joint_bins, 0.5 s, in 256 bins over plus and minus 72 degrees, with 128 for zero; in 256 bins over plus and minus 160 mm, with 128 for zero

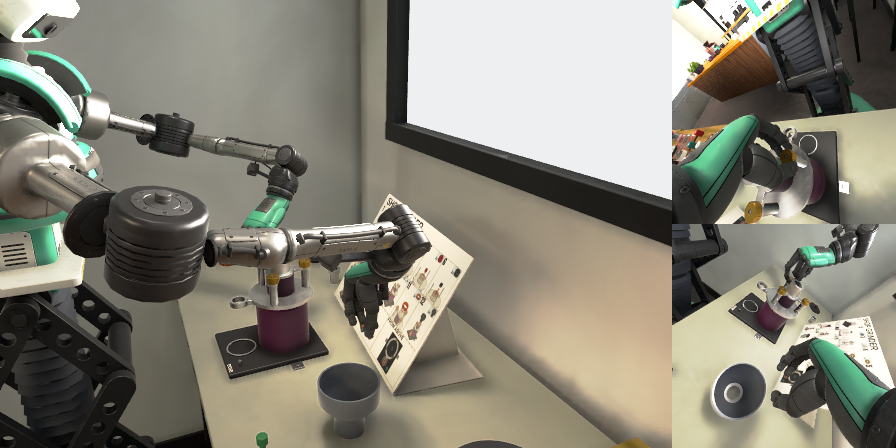R joints 63 57 -72 74 114 -72 -83, 484 -289 195, 0 0 -100, 1 100 0, 30, tips 14 24 124, 24 69 125, 6 69 126, -10 40 66, -22 39 59. L joints 66 28 -79 81 105 -89 -97, 396 49 193, 0 -1 -100, 83 55 0, 15, tips 19 -31 124, 23 -62 125, 5 -60 124, -10 -40 61, -21 -40 55. Torso joints 370. Base. Camera 172 -972 651, 34 87 -35, 93 -37 -2

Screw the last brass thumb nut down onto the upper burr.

128 128 128 128 128 128 128 80 128 128 128 128 128 128 128 128 128 128 128 128 128 128 128 132 119 123 119 126 114 105 1 125 128 128 128 130 127 128 128 129 128 127 126 128 127 126 129 128 128 128
